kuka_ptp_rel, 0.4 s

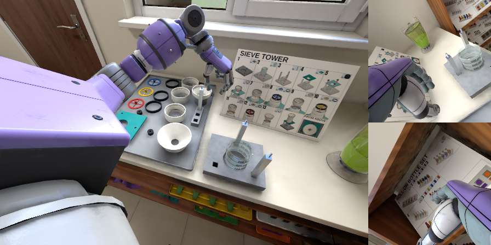R joints -38 16 4 130 66 41 43, 264 -315 94, 98 21 0, 21 -98 0, 96, tips 15 -12 123, 21 106 124, 4 106 125, -13 107 122. L joints 78 57 -24 84 93 -90 -47, 532 337 199, 2 -1 -100, -48 88 -2, 33, tips 15 -23 125, 23 -71 125, 7 -72 126, -10 -40 66. Torso joints 398. Base. Head 50 46. Camera 149 61 498, 45 53 -72, 76 -65 0

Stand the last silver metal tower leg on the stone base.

L: PTP_REL {A1 8.27, A2 -2.29, A3 -1.61, A4 -20.70, A5 -3.72, A6 -4.26, A7 -12.12}
L: GRIP(34.0)
